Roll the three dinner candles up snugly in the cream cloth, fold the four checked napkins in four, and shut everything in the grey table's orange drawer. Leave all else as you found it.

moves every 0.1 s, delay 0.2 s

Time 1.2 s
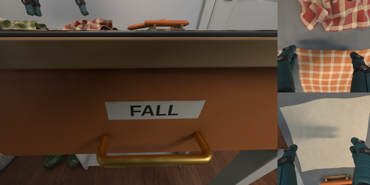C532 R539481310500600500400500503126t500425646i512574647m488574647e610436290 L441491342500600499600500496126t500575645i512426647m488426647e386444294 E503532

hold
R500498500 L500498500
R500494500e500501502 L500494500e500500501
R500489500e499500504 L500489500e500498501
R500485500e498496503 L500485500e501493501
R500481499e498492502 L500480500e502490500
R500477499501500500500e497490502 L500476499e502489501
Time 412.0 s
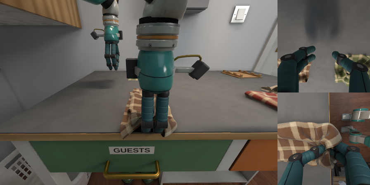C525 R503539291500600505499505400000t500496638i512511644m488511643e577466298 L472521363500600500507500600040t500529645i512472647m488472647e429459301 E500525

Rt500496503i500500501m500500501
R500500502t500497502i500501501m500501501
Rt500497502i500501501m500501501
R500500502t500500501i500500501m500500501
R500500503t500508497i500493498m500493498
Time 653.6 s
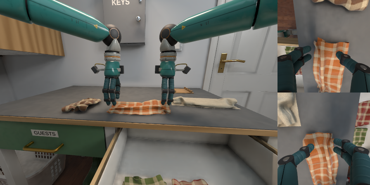C515 R525534347500600497490497401047t500468645i512531646m488531646e577470295 L474535348500600497509503600060t500539646i512462647m488462647e417463304 E505515

R500512501 L501511501
R500513500 L500513500
R500512500 L500512500
R500510500 L500509500
R500507500 L500507500
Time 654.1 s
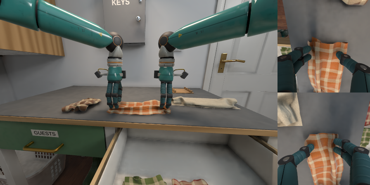C515 R525540349500600497490497401047t500468645i512531646m488531646e575472295 L475540351500600497509503600061t500539646i512462647m488462647e420466305 E505515

R500505500 L500505500
R500504500t500497500i500503500m500503500 L500504500t500503500i500497500m500497500
R500502498 L500502499
R500501497t500495500i500505500m500504500 L500501498501500500500t500505500i500496500m500496500
R500501497t500495500m500505500 L499501497t500506500i500497500m500497500
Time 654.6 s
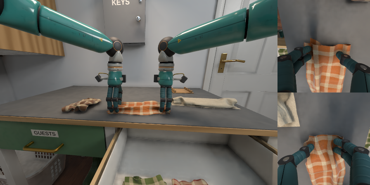C515 R524543349500600498490498401048t500467645i512532646m488532646e575474295 L475543351500600497509503600061t500539646i512461647m488461647e420468305 E505515

R500501497t500494500i500504500m500506500 L499501497t500506500i500497500m500496500
R500501497t500493500i500504500m500507500 L500501497t500506500i500496500m500494500
R500501497501500500500t500493500i500504500m500507500 L500501498t500505500i500496500m500493500
R500501497t500492500i500505500m500506500 L500501498t500506500i500495500m500492500
R500500498t500492500i500507500 L500501497t500506500i500495500m500492500
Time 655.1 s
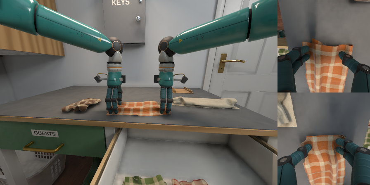C515 R524543348500600498490498401060t500461645i512537646m488539646e576474295 L475544349500600498509502600073t500546646i512457647m488456647e419467305 E505515

R500500497t500497500i500509500 Lt500507499i500494500m500493499
R500500497t500497500i500511500m500503500 L499500498t500507499i500493500m500493499
R500501497t500497500i500509500m500503500 L499500497t500506499i500492499
R499500497t500496500i500506500m500504500 L500500497i500492499m500499500
R499500497t500495500i500504500m500504500 L500500497501500500500t500501501i500496500m500500501
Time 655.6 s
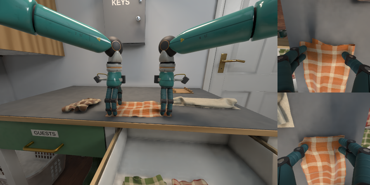C515 R524543346500600499490499401075t500453645i512545646m488544646e578474294 L475544348500600498509502600090t500555645i512450647m488446646e418467305 E505515

R500500497t500495500m500504500 L500500497m500499501
R500500497500499500500t500494500i500503500m500505500 L500500498t500501500i500499500m500498500
R500500498 L500500498t500501500
R500500499t500498500i500501500 Lm500499500
R500499500 L500499499
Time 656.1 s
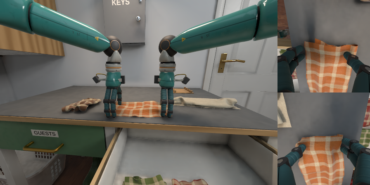C515 R524543345500600499490499401087t500447645i512551646m488549646e579474294 L475544347500600499509501600098t500558645i512443646m488444647e416467304 E505515

R500493500t500501500e501492500 L500493500e499493499
R500485500t500502500 L500485500e499489499
R500479500 L500479500e498488498
R499478500 L500477500
R500480499500500500500 L500480500
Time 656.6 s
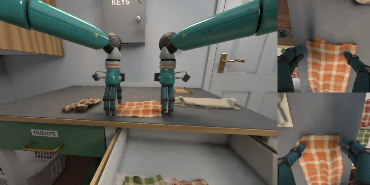C515 R524540344500600499491499400091t500445645i512553646m488552646e580471294 L475540346500600499509501600100t500559645i512442646m488442647e416464304 E505515

R500484499 L500485500
R500490500 L500491500
hold
hold
hold
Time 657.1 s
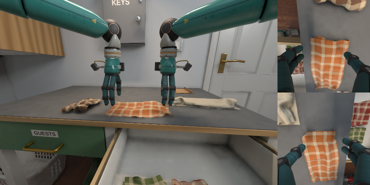C515 R524531344500600499491499400090t500446645i512553646m488552646e580466294 L475531346500600499509501600100t500559645i512442646m488442647e415460303 E505515

B500502500
B501508500
B502516500
B503523500
B504528500
B504530500
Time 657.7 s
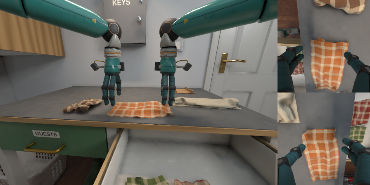C515 R523531344500600499491499400090t500446645i512553646m488552646e578466294 L474531346499600499509501600100t500559645i512442646m488442647e414460304 E505515

B503530499
B503528499
B503523500
B502516500
B501507500
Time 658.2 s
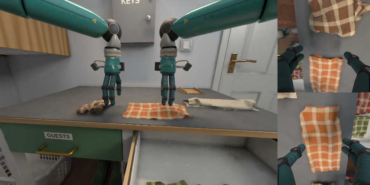C515 R525531343500600499490499400090t500446645i512553646m488552646e581466293 L476531346500600499510501600100t500559645i512442646m488442647e416460303 E505515

L502499499500500500500
hold
hold
hold
hold
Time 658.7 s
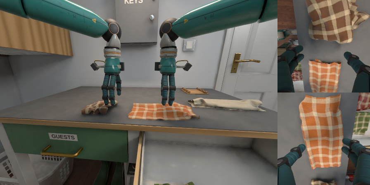C516 R525531345500600499491499400090t500446645i512553646m488552646e581466295 L476531347500600499509501600100t500559645i512442646m488442647e416459304 E505515

hold
R498499500500504500500t500502500i500498500m500498500 L496497499t500497500i500503500m500502500
R495499501500508500500t500510500i500489500m500490500 L490495499t500489500i500511500m500510500
R493498501500510500500t500512500i500487500m500488500 L486492499500499500500t500488500i500513500m500512500
R492498501500512500500i500488500m500488500 L485491499t500491500i500513500m500512500
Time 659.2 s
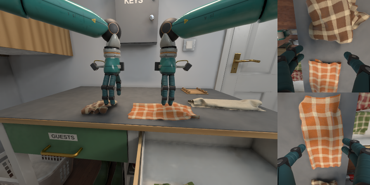C516 R525531345500600499490499401090t500446645i512553646m488552646e581466295 L476531347500600499509501600100t500559645i512443646m488442647e416459304 E505515

R491498501500514500500t500506500i500495500m500495500 L484490499500499500500t500495500i500511500m500512500
R491498501500514500500t500504500i500497500m500497500 L483490498500499500500t500496500i500506500m500505500
R490498501500515500500t500499500i500496500m500495500 L482491498501499500500t500495500i500504500m500505500
R490498501501516500500t500506499i500491499m500491499 L482492499501499500500t500498500i500501500m500501500
R489498501501516500500t500503500i500498500m500498500 L484493500500499500500t500496500i500507500m500508499
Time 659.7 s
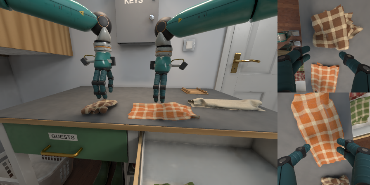C516 R520529346500600499466499406064t500459645i512539646m488540646e577465296 L467525346500600499508501600069t500546645i512460646m488459647e409456301 E505515

R490498501500517500500t500501500i500502500m500502500 L486494501i500503500m500503500
R490498501500517500500 L487497503t500489500i500505500m500505500
R489498501500516500500m500503500 L488498503t500489500i500505500m500505500
R490499501500516500500 L488499504t500495500m500505500
R491500501500516500500t500504500i500496500m500496500 L489499506t500499500i500501500m500501500
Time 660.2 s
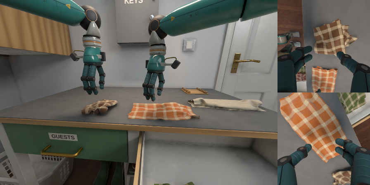C516 R516529346500600500441500419057t500462645i512536646m488536646e572465297 L459522346500600500506500600060t500541645i512464646m488464646e402455297 E505515

R491500501500516500500t500505500 L489499507t500492498i500506499m500506499
R490500501500516500500i500495500m500495500 L490499506t500498500i500502500m500502500
R489501500500516500500t500504500i500495500m500495500 L490499506t500495499i500504499m500504499
R489502500500517500500t500504500i500495500m500495500 L491499507t500502501i500499501m500499501
R490502501500518501500t500504500 L492499507
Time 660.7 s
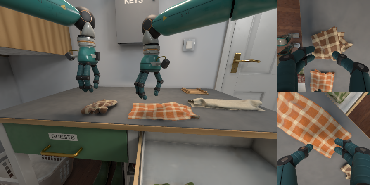C516 R510528347500600500418501443052t500465645i512534646m488534646e567464298 L452521349500600500506500600041t500529645i512471646m488471646e400455296 E505515

R490502501500518501500i500498500m500498500 L494500506
R489502500500518500500t500509498i500494499m500493499 L495500504
R489502500499517500500t500502500i500498500m500498500 L496500503
R491502500499517500500t500507499i500494499m500494499 L497500502
R491502500500516500500t500497502i500502501m500502501
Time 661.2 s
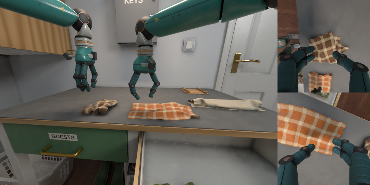C516 R504529347500600500404500474040t500471645i512528646m488528646e562465298 L448521353500600500506500600044t500531646i512470647m488470647e400455296 E505515

R492502501500514500500t500497501
R493502501500512500500
R494502500500510500500m500502500
R496501500500507500500
R498500500500504500500
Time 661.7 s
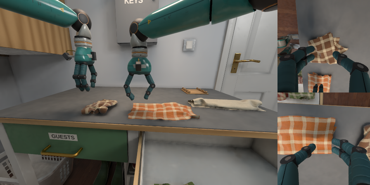C516 R499530347500600500400500502039t500471646i512528647m488527647e556466298 L448521353500600500506500600044t500531646i512470647m488470647e400455296 E505515

hold
hold
R499505500t500499500i500501500
R498511500
R498514501
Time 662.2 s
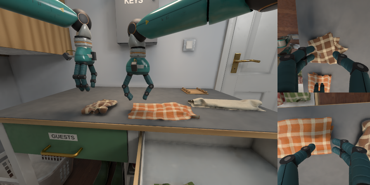C516 R498530347500600500400500509041t500471646i512528647m488528647e555466298 L448521353500600500506500600044t500531646i512470647m488470647e400455296 E505515

R498515501
R498514501
R498513500
R499510500
R500509501
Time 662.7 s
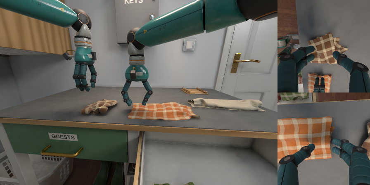C516 R497537347500600500400500509042t500470646i512529647m488528647e553470298 L448521353500600500506500600044t500531646i512470647m488470647e400455296 E505515

R500508501
R500507500
R500505499
R501504499i500499500
R502502500t500504499i500497499m500497499
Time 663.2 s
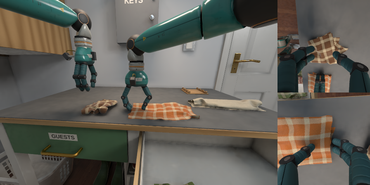C516 R497542347500600500400500509042t500470646i512529647m488528647e553473298 L448521353500600500506500600044t500531646i512470647m488470647e400455296 E505515

R503501500t500503500i500496500m500497500
R503501500t500504499i500496499m500496499
R502501500t500512497i500491498m500491498
R502501500t500520493i500484495m500484495
R502500500t500522492i500483495m500483495
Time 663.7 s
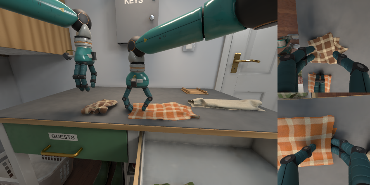C516 R497543347500600500400500509035t500473645i512526646m488526646e554473298 L448521353500600500506500600044t500531646i512470647m488470647e400455296 E505515

R503500500i500486496m500486496
Rt500506499i500493499m500493499
R502500500t500500502i500498501m500498501
R502500500t500498503i500500502m500499502
R503500500t500498503i500501502m500500502
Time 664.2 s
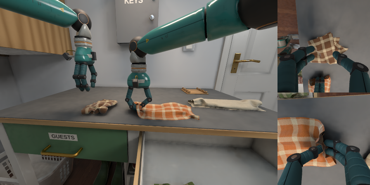C516 R499543347500600500400500509000t500493639i512509642m488510642e555473298 L448521353500600500506500600044t500531646i512470647m488470647e400455296 E505515

R503500499t500498502
Rt500498502
R502500500t500501500i500498500m500498500
R503500500t500509496i500492497m500492497
Rt500518491i500486494m500486494
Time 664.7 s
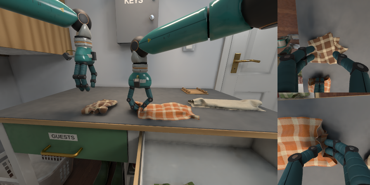C516 R500543347500600500400500509003t500490643i512510645m488510645e556473298 L448521353500600500506500600044t500531646i512470647m488470647e400455296 E505515

R502500500t500517491i500486494m500486494
R502500500i500486494
R502500500t500515492m500486494
Rt500516492
R501501500i500485493
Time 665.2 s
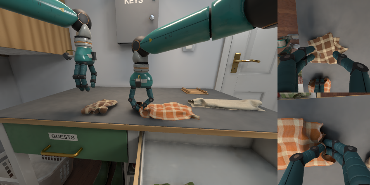C516 R501543347500600500400500509000t500494642i512508644m488507644e558473298 L448521353500600500506500600044t500531646i512470647m488470647e400455296 E505515

Rt500516491
R500499500m500485493
R500497500t500516491
R500494500
R500492500
R501488500
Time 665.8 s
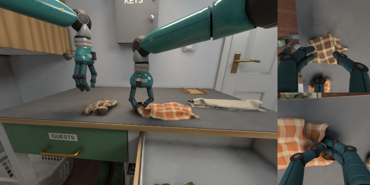C516 R501543347500600500400500509000t500495642i512508645m488507644e558472298 L448521353500600500506500600044t500531646i512470647m488470647e400455296 E505515

R503484500
R505480500
R505478499
R505479499
R504483499500500501500
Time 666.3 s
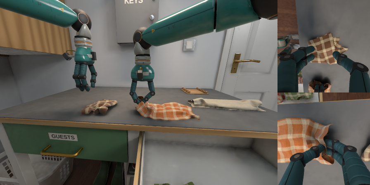C516 R503535347500600500400500509000t500495642i512508645m488507644e560468298 L448521353500600500506500600044t500531646i512470647m488470647e400455296 E505515

R503491500
hold
R500500500
hold
hold
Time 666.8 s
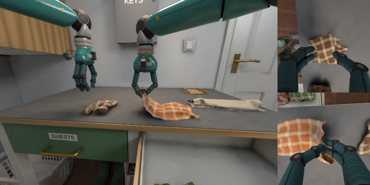C516 R505528347499600500400499509000t500495642i512508645m488507644e563464298 L448521353500600500506500600044t500531646i512470647m488470647e400455296 E505515

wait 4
R501499500
R506492499500499500500
R512483499
R517476498500498500500
R520472497500497499500
R522470497500496499500
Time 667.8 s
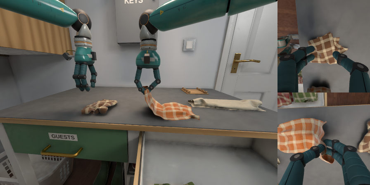C516 R508523346499600500400499508000t500495642i512508645m488507644e566462298 L448521353500600500506500600044t500531646i512470647m488470647e400455296 E505515

R523470497500496500500
R524471497500496500500
R523472496500496500500
R523475496500495500500
R523476495500493500500
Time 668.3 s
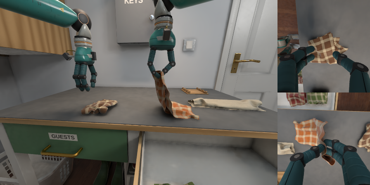C516 R520507345500600501400500500000t500495642i512508645m488507644e576454295 L448521353500600500506500600044t500531646i512470647m488470647e400455296 E505515

R524476494499491499500
R525476494500490499500
R525478494500489500500
R525478494500488500500
R523480494500489500500
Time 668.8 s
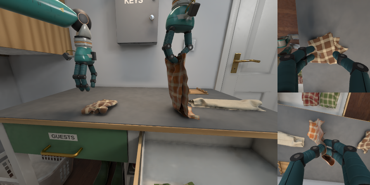C516 R532495342500600501401500487000t500495642i512508645m488507644e586448290 L448521353500600500506500600044t500531646i512470647m488470647e400455296 E505515

R520483495500490500500
R516486496500492500500
R512489497499494499500
R507494498
R502498499500499500500
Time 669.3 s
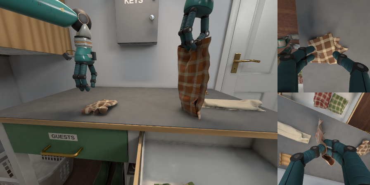C516 R544485339499600501405500468000t500495642i512507645m488507644e595444285 L448521353500600500506500600044t500531646i512470647m488470647e400455296 E505515

R500500500
hold
hold
R503500496500498500500
R509500490500494500500
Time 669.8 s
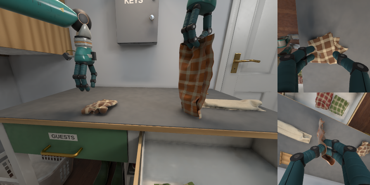C516 R545483339500600500406500465000t500495642i512507645m488507644e595443285 L448521353500600500506500600044t500531646i512470647m488470647e400455296 E505515

R515499485500490500500
R518499482500488500500
R521499480500487499500
R522499479500486499500e524496479
R523498477500485500500i500485493e524499479
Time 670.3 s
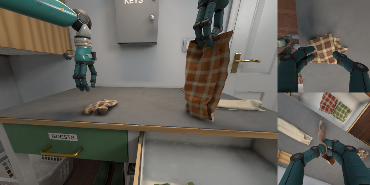C516 R552483332500600500413500451000t500495642i512507645m488507644e603444280 L448521353500600500506500600044t500531646i512470647m488470647e400455296 E505515

R524498475500484500500e525502477
R524499475499484500500e523500476
R523499475499484500500e521500476
R521499476500485500500
R520500477500486500500
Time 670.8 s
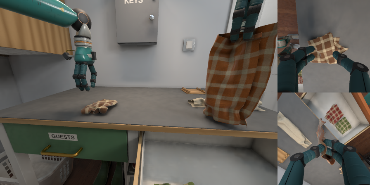C516 R565482319500600500431500428000t500495642i512507645m488507644e616443268 L448521353500600500506500600044t500531646i512470647m488470647e400455296 E505515

R519500477500486499500
R518502477499487499500
R517504477499487500500
R518506477498486501500
R518507476498486500500
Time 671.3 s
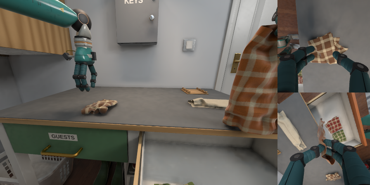C516 R576483306500600500452500412000t500495642i512507645m488506644e626444255 L448521353500600500506500600044t500531646i512470647m488470647e400455296 E505515

R517509476498486500500
R516511477498486500500
R515512477497487500500
R514513478497489501500
R512514480497491501500
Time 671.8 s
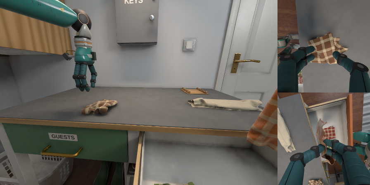C516 R585488294500600497477497403000t500495642i512507645m488506644e632445240 L448521353500600500506500600044t500531646i512470647m488470647e400455296 E505515

R510515482497493500500
R508515484498495500500
R507517486498497500500
R505519488498499500500
R504524489498500500500
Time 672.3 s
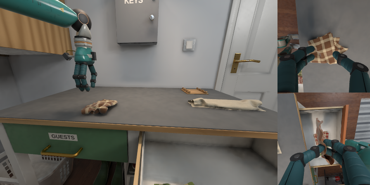C516 R591496283499600492491492401000t500495642i512507645m488506644e635445227 L448521353500600500506500600044t500531646i512470647m488470647e400455296 E505515

R504528489498500500500
R504531490497500500500
R503532491
R503532492498500500500
R502529492
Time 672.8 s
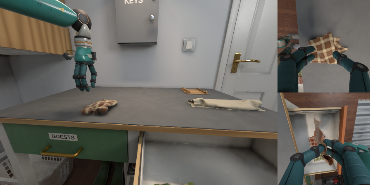C516 R593511277499599487491487401000t500495642i512507645m488506644e635445222 L448521353500600500506500600044t500531646i512470647m488470647e400455296 E505515

R501525494499500501500
R501520495499500501500
R501512497499500500500
R501505498
R500501500
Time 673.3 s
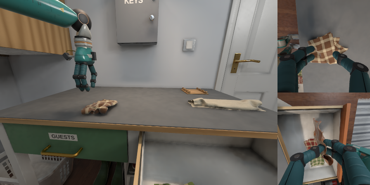C516 R594524273498599485492485402000t500495642i512507645m488506644e636447222 L448521353500600500506500600044t500531646i512470647m488470647e400455296 E505515

hold
hold
hold
E497501
E479507
E449516
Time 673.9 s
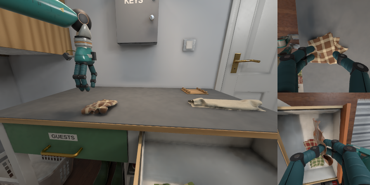C516 R594525273498599484491484402000t500495642i512507645m488506644e636447222 L448521353500600500506500600044t500531646i512470647m488470647e400455296 E505515

E416526
E390533
E379536
E386534
E411527
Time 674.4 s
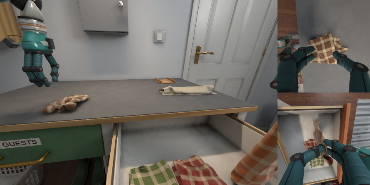C520 R582523292502599485514484402000t500495642i512507645m488506644e634446251 L421520337500600500484500599044t500531646i512470647m488470647e388454270 E488520

E446517
hold
hold
hold
hold
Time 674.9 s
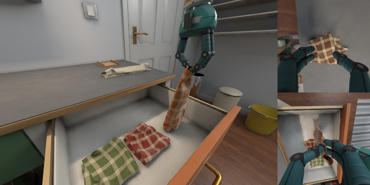C528 R541519324509599487559484421000t500495642i512507645m488506644e606441313 L378515285500600500438500578044t500531646i512470647m488470647e381450211 E463528

hold
hold
R503502495
R506505491499500499500
R506506490
R505507492
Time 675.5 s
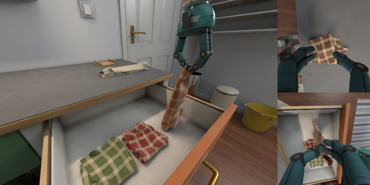C528 R540520323509599487561484422000t500495642i512507645m488506644e605441315 L377515283500600500437500577044t500531646i512470647m488470647e381450208 E462528

R502507497
R499508502501500501500
R496509506503500502500
R494510508504500503500
R491511511504500504500
